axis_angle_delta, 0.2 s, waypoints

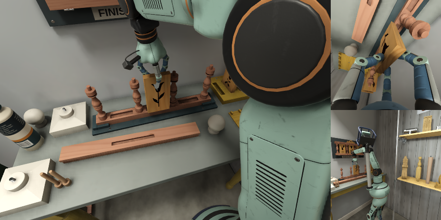R 495 84 215, 8 -17 -98, 100 0 8, 35, tips 0 -13 148, 25 20 147, -25 20 147. Base. Head -17 49. Camera 45 188 560, 63 -19 -75, -29 -96 0

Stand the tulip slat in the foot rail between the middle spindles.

position: 2.5 0.0 -0.6; rotation: 0.61 -0.70 0.37 0.4; gripper: 2.0; thumb: 0.0 1.0 -0.5; index: 0.0 -0.5 0.0; middle: 0.0 -0.6 -0.1
base: 0.0 0.0 0.0
